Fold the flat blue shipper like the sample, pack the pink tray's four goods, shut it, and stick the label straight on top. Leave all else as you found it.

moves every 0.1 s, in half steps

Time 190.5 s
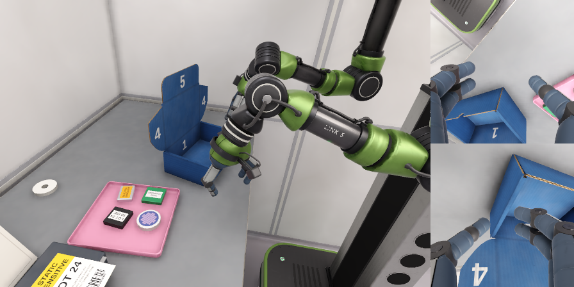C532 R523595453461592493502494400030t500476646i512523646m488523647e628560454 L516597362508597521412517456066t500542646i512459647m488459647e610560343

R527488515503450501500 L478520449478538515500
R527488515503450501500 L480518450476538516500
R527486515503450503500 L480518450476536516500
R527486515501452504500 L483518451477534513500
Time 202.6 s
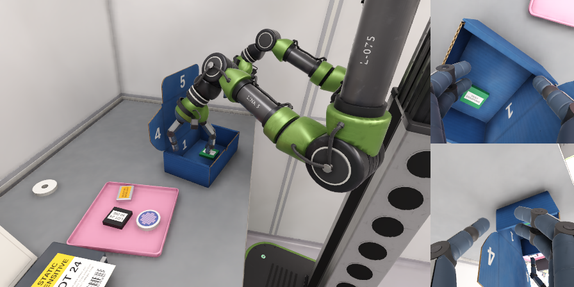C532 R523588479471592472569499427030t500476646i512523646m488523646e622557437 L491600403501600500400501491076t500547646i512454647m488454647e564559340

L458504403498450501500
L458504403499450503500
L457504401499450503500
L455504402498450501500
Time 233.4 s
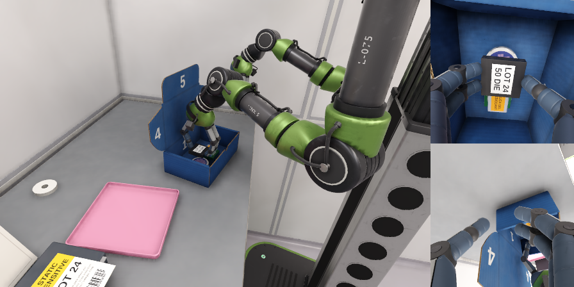C532 R523588479471592472569499427030t500476646i512523646m488523646e622557437 L497608417501600500410501543046t500532645i512468646m488468646e563559340

L503552497
L501538497t500493499i500506499m500506499
Lt500498500i500502500m500502500
L502510499t500501500i500499500m500499500
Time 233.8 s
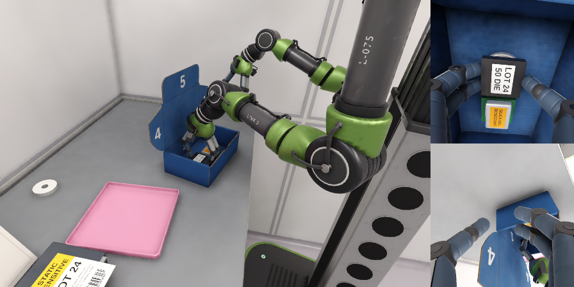C532 R523588479471592472569499427030t500476646i512523646m488523646e622557437 L497617417501600500410501543047t500532645i512468646m488468646e563559339

L502502499t500502500i500498500m500498500
Lt500503500i500497500m500497500
Lt500504500i500496500m500496500
Lt500505500i500495500m500495500
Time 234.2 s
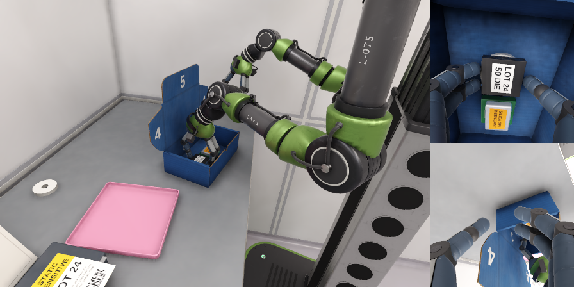C532 R523588479471592472569499427030t500476646i512523646m488523646e622557437 L497618417500600500410500543054t500536645i512465646m488465646e563559339

Lt500504500
Lt500503500i500497500m500497500
hold
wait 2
R479472489498492494500 L502458499
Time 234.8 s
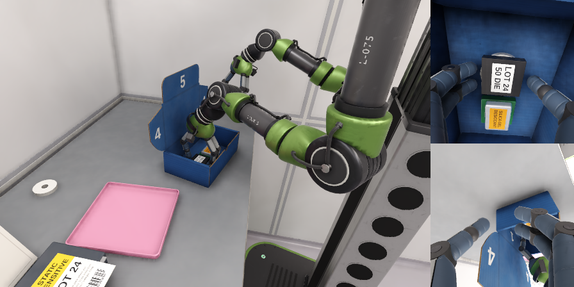C532 R523588479471592472569499427030t500476646i512523646m488523646e622557437 L497618417501600500410501543062t500540645i512461646m488461646e563559339

R454444481496484489500 L499416498t500496500i500504500m500504500
R432420475493476483500 L498384494502498499500t500488500i500512500m500512500
R427412473491474482500 L490376485503496497500t500488500i500512500m500512500
R426410471491472482500 L477380462506490489500t500488500i500512500m500512500
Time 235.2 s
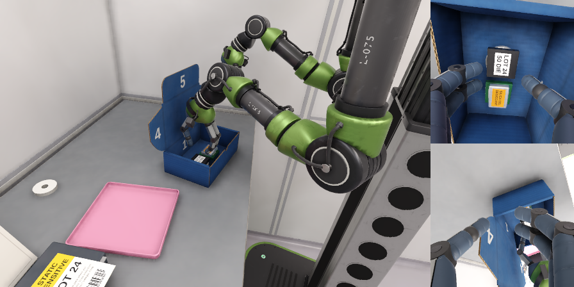C532 R515578475482593467576492435030t500476646i512523646m488523646e608560446 L497603416501600501409500542044t500531645i512470647m488470647e563559340

R426414469491472482500 L462386440512484480500t500497500i500502500m500502500
R420440465493472481500 L451392423514478475500t500498500i500502500m500502500
R417468464493474481500 L447396413518476474500t500498500i500502500m500502500
R438488473495482487500 L444398412518476474500t500494499i500505499m500505499
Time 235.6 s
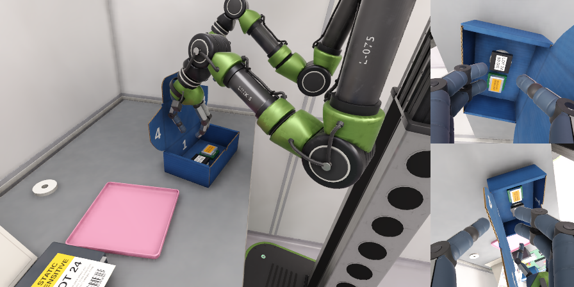C532 R502567470497592461583481448030t500476646i512523646m488523646e587558455 L490585406512599509406509532034t500526645i512474646m488474647e562560344

R464496486495490493500 L442402417516478475500t500499500i500501500m500501500
L436412439517486476500t500496499i500504499m500504499
L425428467515496479500t500501501i500500501m500500501
L408454506517510483500
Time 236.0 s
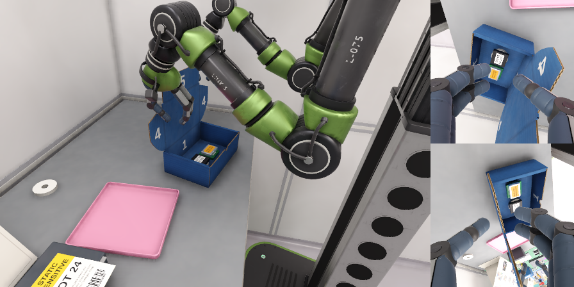C532 R498567468502591459585477452030t500476646i512523646m488523646e581557457 L479570395524595521405519525027t500522645i512478646m488478646e550560351

L397474534516520485500
L419488536512520491500t500501500
L456494524
hold
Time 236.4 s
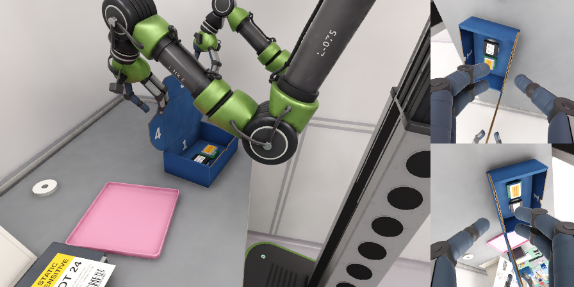C532 R497567468502591459585477452030t500476646i512523646m488523646e581557457 L466567400533591524409523535030t500524646i512477647m488477647e534557356

hold
hold
hold
L500500500
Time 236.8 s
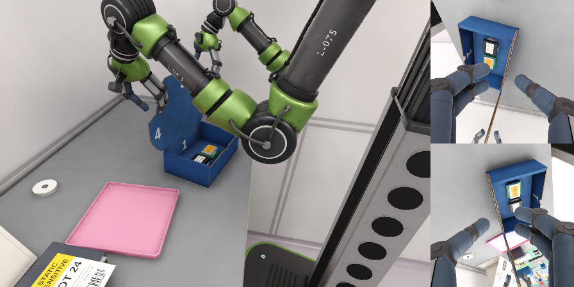C532 R498567468501591459585477452030t500476646i512523646m488523646e581557457 L466567400533591525409523536030t500524646i512477647m488477647e534557356

hold
R500500500 L498502501
hold
R502500499
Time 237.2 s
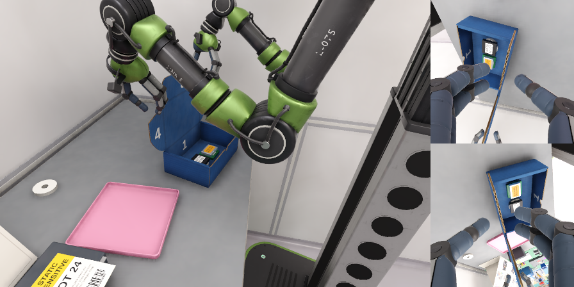C532 R497567468501591459585477452030t500476646i512523646m488523646e581557457 L465567401533591525409523536030t500524646i512477647m488477647e533557357

hold
hold
R502518499500502500500t500501500 L502518499500498500500t500498499i500503499m500503499
R502538499500504500500t500507498i500495499m500495499 L504538499500496500500t500490497i500508498m500508498
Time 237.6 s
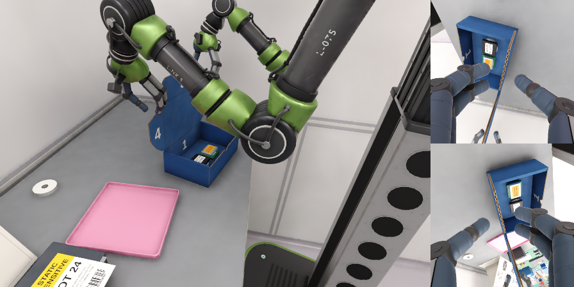C532 R497568468501591459585477452030t500476646i512523646m488523646e581557457 L465568401532591525409522536030t500524645i512477647m488477647e534557356

R504554499500506500500t500504500i500497500m500497500 L506554498500494500500t500498499i500503499m500503499
R503556497500506500500t500506498i500496499m500496499 L506554498500494500500t500491497i500508498m500508498
R504540499t500513495i500490497m500490497 L506540498t500502502i500499501m500499501
R504522499t500502500i500498500m500498500 Lt500497500i500503500m500503500
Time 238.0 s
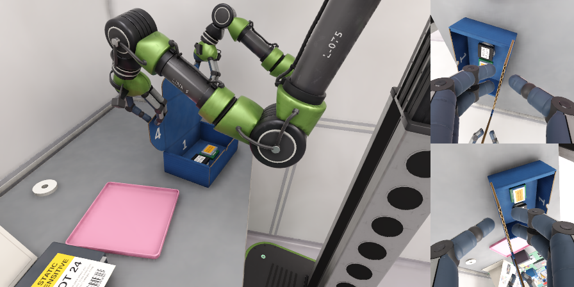C532 R497575468501591459583477450020t500482644i512519646m488519646e585558455 L466575400532591526408523533016t500517643i512484645m488484645e538558355

Rt500505499i500495499m500495499 Lt500504502i500497501m500497501
Rt500497503i500501502m500500502 Lt500499501i500502501m500503501
Rt500500502i500498501m500498501 Lt500498501i500503501m500503501
Rt500500502m500498501 Lt500496500i500504500m500504500
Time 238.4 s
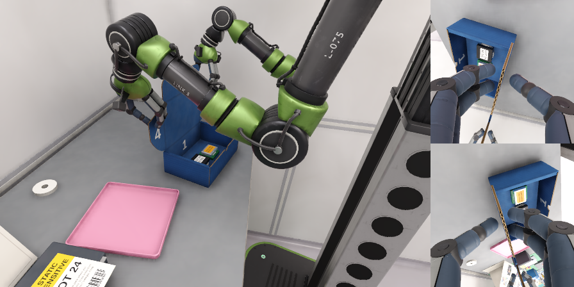C532 R497577468500591459583477449012t500486645i512515646m488514646e586558455 L466577400532591526408523533016t500517645i512484647m488484647e539558355

Rt500503501i500496501m500496501 Lt500495500i500505500m500506500
Rt500504500i500496500m500496500 Lt500495500i500505500m500506500
Rt500505500i500495500m500495500 Lt500496500i500505500m500505500
Rt500505500i500495500m500494500 Lt500495500i500505500m500506500
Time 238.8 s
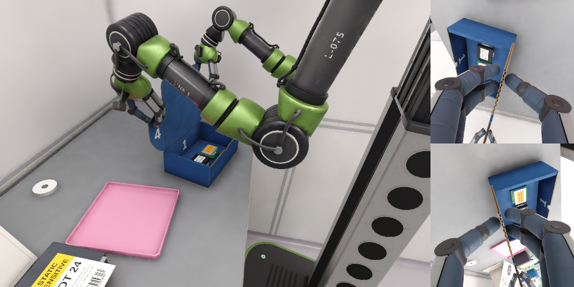C532 R498577468500591459583477449004t500490645i512511646m488511647e586558455 L466577400532591526408523533005t500512645i512490647m488490647e539558355

Rt500502500i500495500m500499500 Lt500495500i500505500m500506500
Rt500499500i500495500m500500499 Lt500499500i500501500m500502499
Rt500505498i500497499m500494498 Lt500492496i500506497m500508496
Rt500514493i500492496m500487495 L502500499t500484491i500511494m500515492
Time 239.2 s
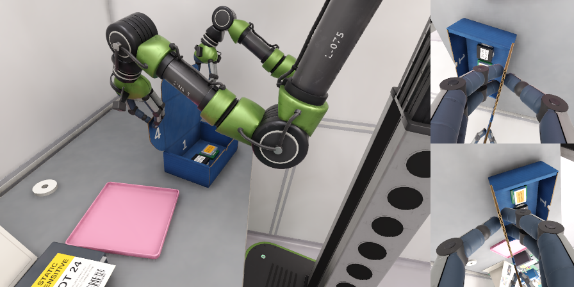C532 R498577468500591459583477449001t500490646i512507647m488510647e586558455 L466577400532591526408523533001t500510646i512493647m488491648e539558355

Rt500522488i500487492m500481492 Lt500479488i500516492m500519490
R502498499500504500500t500522487i500485492m500481491 L502498499500496500500i500514492
R507498497502516499500t500521488i500485492 L507498497498484501500i500515492m500519490
R512500493502530499500m500481491 L513500495498470501500
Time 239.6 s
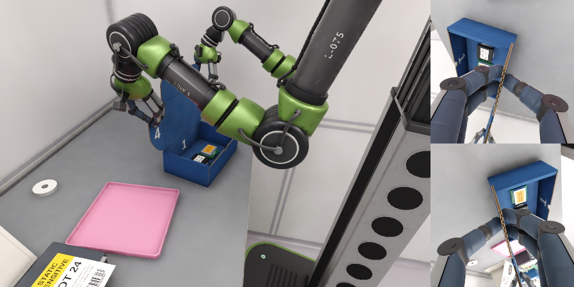C532 R497577468499591459582477447000t500493644i512506646m488509647e586558455 L466577400531591526408523531000t500508644i512495645m488492647e539558355

R517500489502542499500 L519500493498458501500
R519500488503546501500 L522500491501454502500
R520500486503548503500 L525500492501452504500
R519500484503548503500 L526500494501452504500
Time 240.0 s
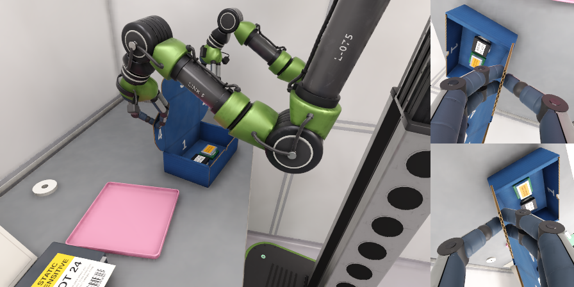C532 R500577466490592462567478429000t500493644i512506645m488509647e592559452 L469577399523592533403522508000t500508644i512495645m488492647e546559353

R521500483502548506500 L526500496501450504500
R521502481502548506500 L526502496502450506500
R520502479502548506500 L527502498502452506500
R519502478502548506500 L528502500502452506500i500514494m500520490
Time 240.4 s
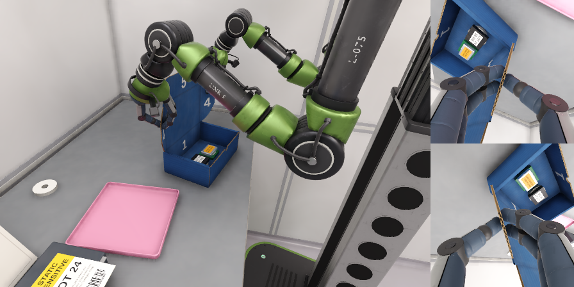C532 R503577464477592467547481414000t500493644i512506645m488509647e600560449 L472578399511592539404519481000t500508644i512495645m488492647e555560349

R517504478502548506500 L528502500502452506500
R517504476502548506500 L529504502504452505500
R515504477501548508500 L527504502505452507500
R514504475501548508500 L527504504507452506500
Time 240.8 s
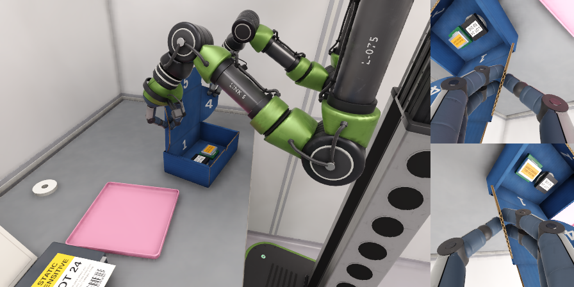C532 R505578461466591476522483404000t500493644i512506645m488509647e606560448 L476578399497591541412517457000t500508644i512495645m488492647e562560346

R512506476501548508500 L528506506507452506500
R512506476499548509500 L528506506507452506500
R511506474499546509500 L527506509508452505500
R511508472500546511500 L527508509508452505500
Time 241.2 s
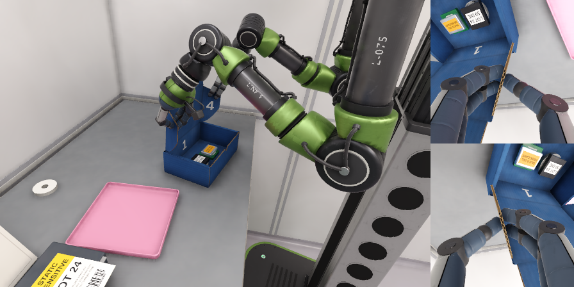C532 R507578458457589486500484401000t500493644i512506645m488509647e610560449 L480578400484589542424516438000t500508644i512495646m488492647e567559341

R509508473500546511500 L526508511509452507500
R509508473498546511500 L526508511511452506500
R506508472498546511500 L525510514511454506500
R504510473498544511500 L524510512511456506500
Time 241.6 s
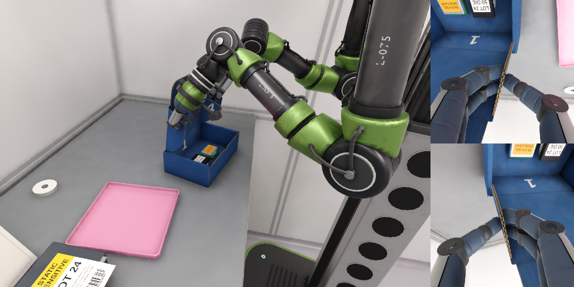C532 R508579454448586499473483405000t500493644i512506646m488508647e611559450 L484579401468586540445517418000t500508644i512495646m488492647e569558336

R503508480499532509500 L517508511508468505500
hold
hold
hold
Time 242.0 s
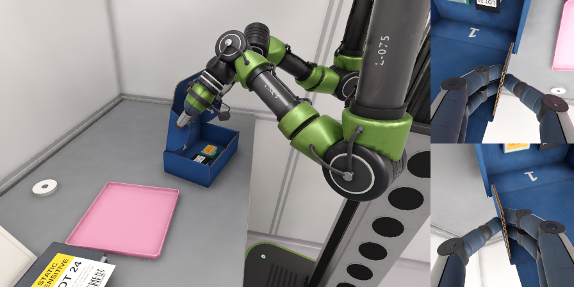C532 R508580452445583507461481410000t500493644i512506646m488508647e611560451 L485580402460583538456519412000t500508644i512495646m488493647e568558335

hold
hold
R519518482502502512500t500517492i500487494m500484492 L523518499507500508500t500484492i500511495m500517492
R538536470505502524500t500514493i500489495m500486493 L545536493514500520500t500487494i500510496m500515493
R553556464507500534500t500513494i500490495m500487494 L558556484522502528500t500488494i500508496m500514493
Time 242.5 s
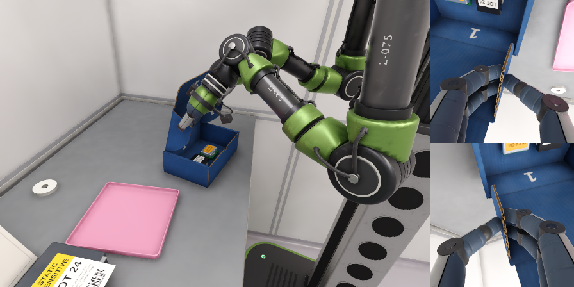C532 R510581450441580509460480410000t500493644i512507646m488507646e615559452 L488582402456580540456520412000t500508644i512494646m488493646e571557330

R557568469506494538500t500512495i500490495m500489495 L559566475525506531500t500489495m500512494
R553574477507490540500t500511496i500490496m500490496 L549574472529510530500t500490496m500510496
R545576483505488541500t500510496m500491496 L539576474529514530500i500508496
R534572489509488544500i500491495 L531572479528514534500t500491496m500509496
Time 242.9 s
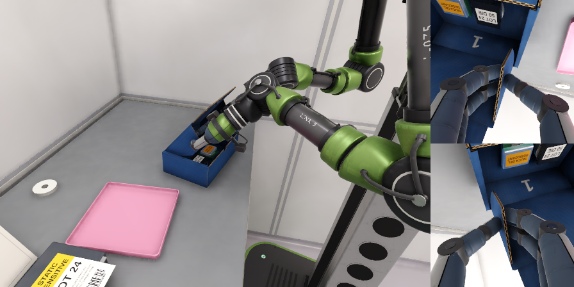C532 R519591446424565510468476408000t500493645i512507647m488508646e631554463 L496592398445565553449524417000t500508644i512494646m488493646e580548310

R525564492510488541500t500509496i500491495 L524564484526512535500m500510496
R515546494508490531500 L516544492518508525500t500491497
Rm500490496 L509526496511504513500i500507497m500510496
hold
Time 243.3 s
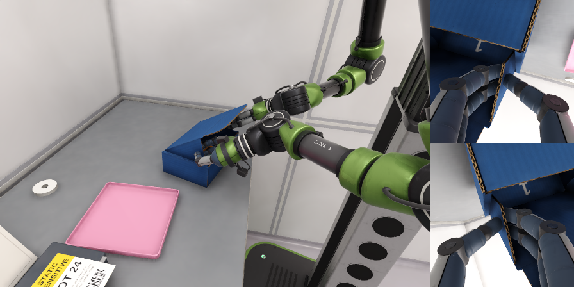C532 R522599445413548508477475406000t500493645i512507646m488508646e636551471 L498599397438548562441524423000t500509645i512494646m488493646e579544301

Ri500492496 Lt500491496
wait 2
Rt500504498i500496498m500495498
Rt500499500i500499500m500499500
Rt500499500i500501500m500502500
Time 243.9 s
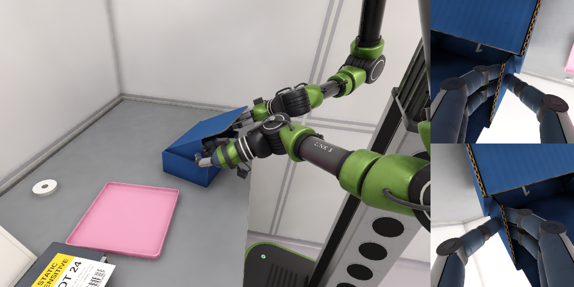C532 R522599444412548508478475406000t500491645i512508647m488509647e636551471 L499600397438548563441525423000t500509645i512493646m488493646e579544301

Rt500498500i500503500m500503500
Rt500497500i500504500m500504500
Rt500492500i500508500m500508500
Rt500489500i500509500m500508500
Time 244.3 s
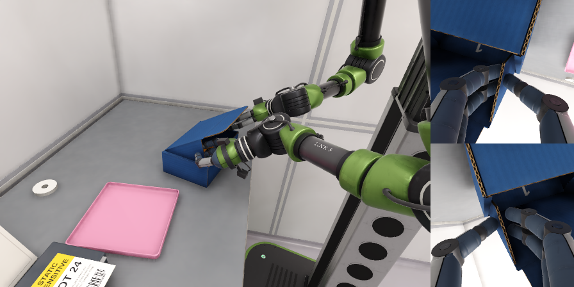C532 R522600444413548508478475406012t500485645i512514646m488515647e636551471 L499600397438548562441525423000t500509645i512493646m488493646e579544301

Rt500490500
Rt500496500
hold
R511492496t500502500
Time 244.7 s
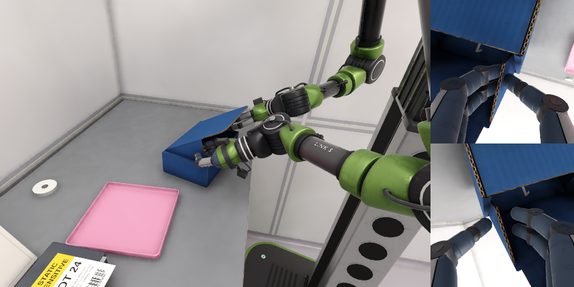C532 R522600444413548508478475406023t500479645i512519646m488519647e636551471 L499600397438548563441525423000t500509645i512494646m488493646e579544301

R531478486
R547468494499498496500t500491500i500510500m500509500
R552468518496492491500t500482500i500518500m500518500
R545472545492486486500t500483500i500517500m500517500
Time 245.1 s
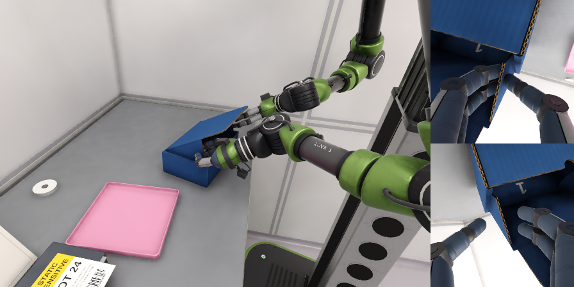C532 R528595445414551505479475405045t500468645i512531647m488530647e638549477 L499600397438548563441525423000t500509645i512494646m488493646e579544301

R537478561489482483500
R526478567488482481500
R501476562488480481500
R474468555490480480500
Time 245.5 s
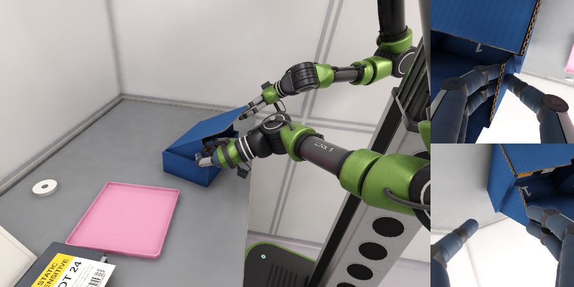C532 R532592455420560493486470406059t500461645i512537646m488537647e656542465 L499600397438548562441524423000t500509645i512493646m488493646e579544301

R444462550489478478500
R421456544489476478500
R407460521489470477500
R404472486489466477500
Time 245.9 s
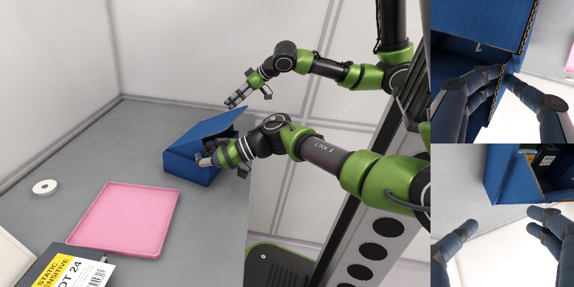C532 R520586460430568478495465406059t500461645i512537646m488537647e645550443 L499600396438548563441525423000t500508645i512494646m488492647e579544301

R410486445489462477500
R413498414489460478500
R417504397489458478500 Lt500493497i500508496m500510496
R418506388489458478500
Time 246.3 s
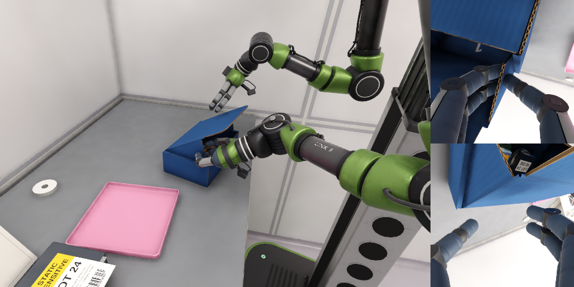C532 R506586446446574460511460409059t500461645i512538646m488537647e624558447 L499600397438548562441524423000t500509645i512494646m488492647e579544301

R417506386489458478500
R417506386489458478500
R424510394490460480500
R440514407492466484500
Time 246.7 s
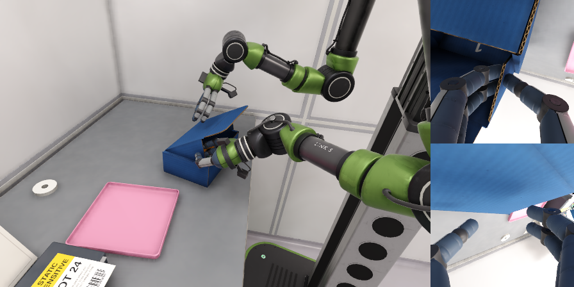C532 R493587428466577446526453416059t500461645i512538646m488537647e602560449 L499600397438548563441525423000t500509645i512494646m488492647e579544301

R466522430495476493500
R493528455499486503500
R510526477 Lt500497498i500503498m500505498
Lt500501500i500499500m500501500
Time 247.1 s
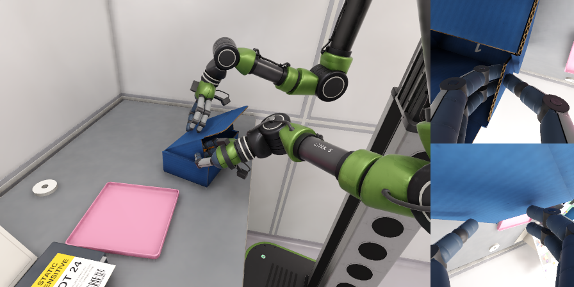C532 R491591420471577443533452419059t500461645i512538646m488537647e596560448 L499600397438548563441525423000t500509644i512494646m488492647e579544301

Lt500501500i500498500m500498500
Lt500502500i500497500m500497500
Lt500503500i500496500m500496500
Ri500501500 Lt500509500i500490500m500491499
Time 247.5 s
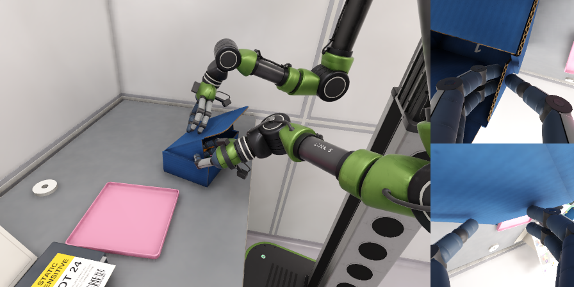C532 R491592420471576443533452419059t500461645i512538646m488537647e597560448 L499600397438548563441525423006t500513645i512490646m488489647e579544301

Lt500511501i500490501m500491500
Lt500506501m500494500
hold
L502498499
L513490495i500499500
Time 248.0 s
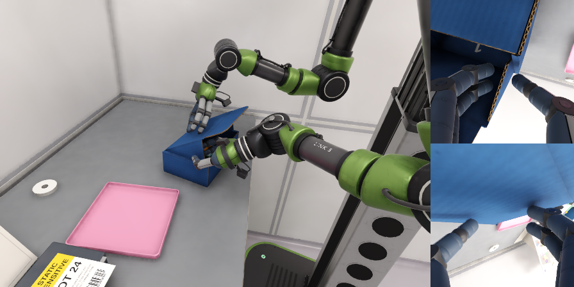C532 R491592420471576443533452419059t500461645i512538646m488537647e597560448 L499600397438548563441525423022t500521646i512482647m488482647e579544301

L531478486m500499500
L548464479497504503500t500508500i500491500m500491500
Ri500500501 L556454474493508505500t500517500i500483500m500483500
L561442474488516507500t500524500i500476500m500476500
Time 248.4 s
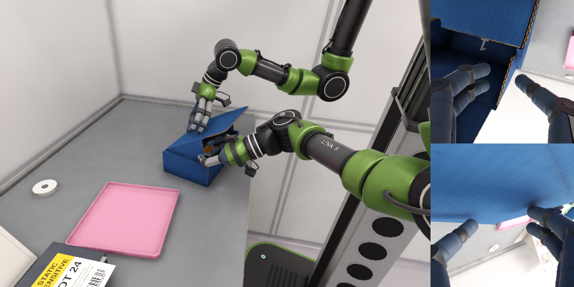C532 R491592420471576443533452419059t500461645i512538646m488537647e597560448 L505595394439548563440523424037t500528646i512474647m488474647e573540293

L563434475482522509500t500526500i500473500m500473500
L564430477478528511500t500523499i500475499m500476499
Ri500501500 L563430480477530511500t500515499i500484499m500484499
R506506498505500507500 L551440482480526510500
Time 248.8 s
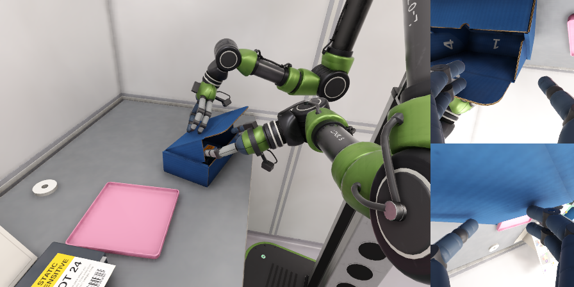C532 R492592420471576443533452419059t500461645i512538647m488537647e597560448 L515585390445552565429512431094t500556646i512445647m488445647e549533283

R511514496511500522500 L534460489488516507500
R519524493518500534500
R524528491521500543500
R526532490523500547500
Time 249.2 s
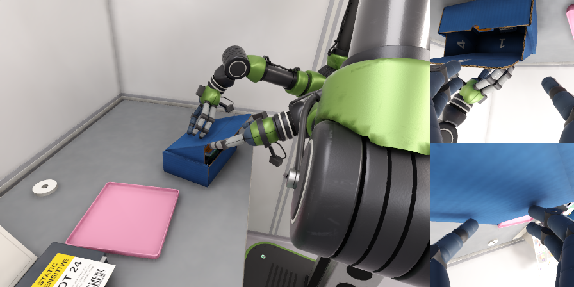C532 R493595419460576448539463416060t500461645i512540647m488537647e606560449 L519580388448555566424506436099t500559645i512442647m488442646e533530284

R524534491523500549500
R515532494521500543500i500498500
R502528499518498534500 L501500502
R481522507
